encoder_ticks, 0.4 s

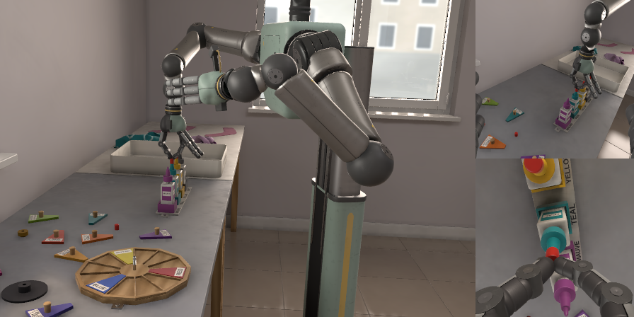R joints 106 54 -123 126 -68 -5 -2, 409 -264 186, 1 0 -100, -94 33 -1, 0, tips 0 -9 145, 23 100 132, 0 6 147, -23 100 132. L joints -16 47 47 136 -69 38 158, 378 225 463, 33 -93 -16, -94 -34 4, 126, tips 0 76 145, 23 -74 147, 0 -74 147, -23 -74 147. Torso joints 845. Base. Camera 518 1470 585, -19 -95 -23, -98 19 4
3252,2659,643,3480,1280,1994,2025,0,0,-9,145,23,100,132,0,6,147,-23,100,132,1870,2581,2580,3597,1263,2484,3841,126,0,76,145,23,-74,147,0,-74,147,-23,-74,147,845,0,0,2048

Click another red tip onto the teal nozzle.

3233,2655,638,3465,1292,1982,2014,1,0,27,117,23,92,137,0,-44,97,-23,92,138,1874,2584,2573,3594,1266,2481,3842,126,0,76,145,23,-74,147,0,-74,147,-23,-74,147,844,0,0,2048
